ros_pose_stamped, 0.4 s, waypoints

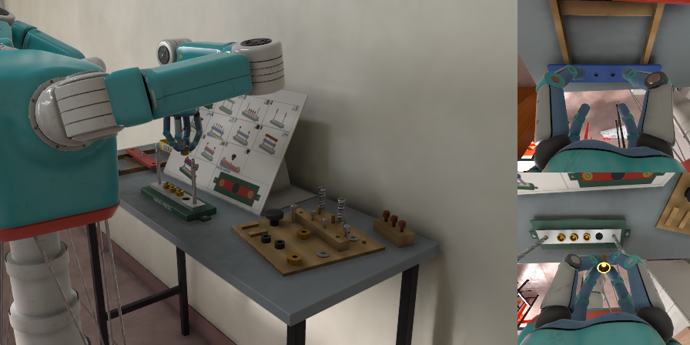R 351 -44 162, 0 -7 -100, -71 -70 5, 14, tips 0 -14 123, 14 0 123, 0 14 123, -14 0 123. L 312 389 86, 0 0 -100, 66 -75 0, 70, tips 0 42 123, 42 0 123, 0 -42 123, -41 0 123. Base. Camera -266 -1102 506, 59 74 -32, 78 -62 -1
right_pose: {position: {x: 0.3515, y: -0.0439, z: 0.1615}, orientation: {x: 0.922, y: -0.386, z: 0.012, w: 0.030}}
right_gripper: {position: 0.0138}
right_thumb: {thumb_x: 0.0000, thumb_y: -0.0135, thumb_z: 0.1229}
right_index: {index_x: 0.0136, index_y: 0.0000, index_z: 0.1233}
right_middle: {middle_x: 0.0000, middle_y: 0.0137, middle_z: 0.1230}
right_ring: {ring_x: -0.0137, ring_y: 0.0000, ring_z: 0.1231}
left_pose: {position: {x: 0.3118, y: 0.3894, z: 0.0862}, orientation: {x: 0.935, y: 0.354, z: -0.002, w: 0.000}}
left_gripper: {position: 0.0701}
left_thumb: {thumb_x: 0.0000, thumb_y: 0.0419, thumb_z: 0.1231}
left_index: {index_x: 0.0416, index_y: 0.0000, index_z: 0.1229}
left_middle: {middle_x: 0.0000, middle_y: -0.0416, middle_z: 0.1228}
left_ring: {ring_x: -0.0415, ring_y: 0.0000, ring_z: 0.1232}
base: {forward: 0.0000, left: 0.0000, turn_left: 0.000}

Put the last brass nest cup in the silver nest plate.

right_pose: {position: {x: 0.3514, y: -0.0405, z: 0.0868}, orientation: {x: 0.922, y: -0.386, z: 0.012, w: 0.028}}
right_gripper: {position: 0.0000}
right_thumb: {thumb_x: 0.0000, thumb_y: -0.0050, thumb_z: 0.1189}
right_index: {index_x: 0.0003, index_y: 0.0000, index_z: 0.1167}
right_middle: {middle_x: 0.0000, middle_y: 0.0004, middle_z: 0.1164}
right_ring: {ring_x: -0.0004, ring_y: 0.0000, ring_z: 0.1166}
left_pose: {position: {x: 0.3113, y: 0.3884, z: 0.0862}, orientation: {x: 0.935, y: 0.354, z: -0.002, w: 0.000}}
left_gripper: {position: 0.0707}
left_thumb: {thumb_x: 0.0000, thumb_y: 0.0425, thumb_z: 0.1231}
left_middle: {middle_x: 0.0000, middle_y: -0.0410, middle_z: 0.1227}
left_ring: {ring_x: -0.0418, ring_y: 0.0000, ring_z: 0.1232}
base: {forward: 0.0004, left: 0.0000, turn_left: 0.000}
